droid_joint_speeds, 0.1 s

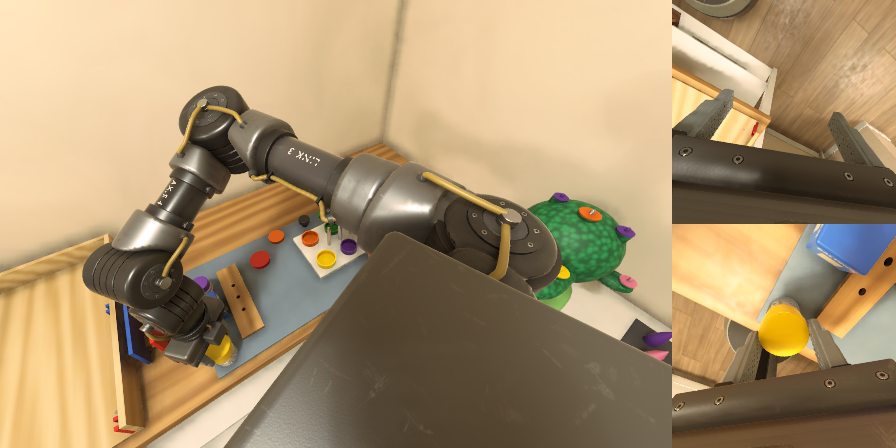R joints 94 5 -113 114 -67 -6 -7, 403 -57 883, 0 0 -100, 40 -92 0, 54. L joints -8 123 4 132 -64 20 140, 334 476 1081, 0 0 -100, 0 100 0, 110. Torso joints 763. Base. Head -54 48. Camera 96 -64 1457, 39 -55 -74, -81 -58 0

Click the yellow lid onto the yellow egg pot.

[-0.05, -0.01, -0.03, -0.03, 0.01, -0.05, -0.03, 0.62, -0.01, 0.00, 0.00, -0.01, 0.00, 0.00, 0.00, 0.00, 0.000, 0.000, 0.000, 0.00, 0.00, 0.00]
